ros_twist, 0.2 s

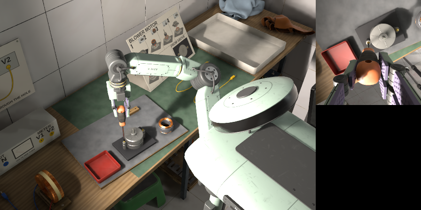R 629 114 1110, 0 0 -100, -44 -90 0, 31. Base. Camera -247 676 2148, 54 -47 -70, -65 -76 0

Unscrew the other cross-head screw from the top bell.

twist: {linear: {x: 0.000, y: 0.001, z: -0.003}, angular: {x: 0.01, y: 0.00, z: -1.11}}
gripper: {position: 0.022}
cmd_vel: {linear: {x: 0.000, y: 0.000}, angular: {z: 0.00}}
